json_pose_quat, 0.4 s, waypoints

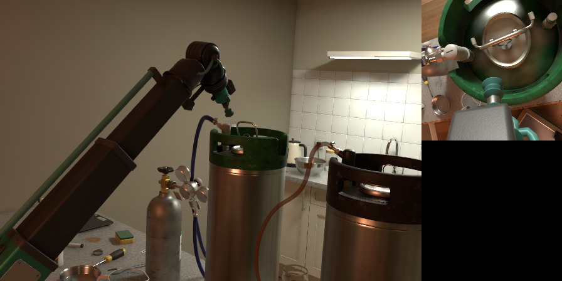R 555 -588 684, 50 -40 -77, -73 -67 -12, 40. Camera -638 -513 797, 99 -2 -15, -2 -100 4
{"arm": {"position": [0.555, -0.588, 0.684], "rotation": [0.083, 0.853, -0.395, 0.331], "gripper": 0.040}}

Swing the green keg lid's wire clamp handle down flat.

{"arm": {"position": [0.548, -0.608, 0.685], "rotation": [0.085, 0.852, -0.396, 0.331]}}
